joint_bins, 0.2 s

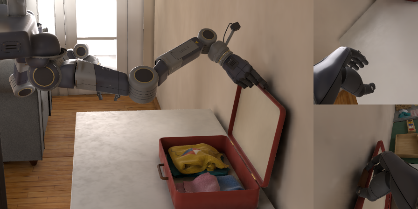R joints 22 86 -59 44 6 -86 132, 758 -392 358, 76 -20 -62, -26 -97 1, 28, tips 16 16 124, 16 75 125, 6 45 63, -10 42 56, -22 42 51. L joints 85 40 -78 116 51 -81 -8, 427 264 123, 0 0 -100, -92 40 0, 50, tips 14 -15 124, 21 -79 125, 4 -80 125, -13 -79 121, -28 -82 109. Torso joints 551. Base. Camera -180 -1695 858, 37 86 -35, 92 -39 2

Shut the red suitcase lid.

133 125 129 141 127 120 128 35 128 128 128 128 128 128 128 128 128 128 128 128 128 128 128 128 128 128 128 128 128 128 133 128 128 128 128 128 128 128 128 128 128 128 128 128 128 128 128 128 128 128
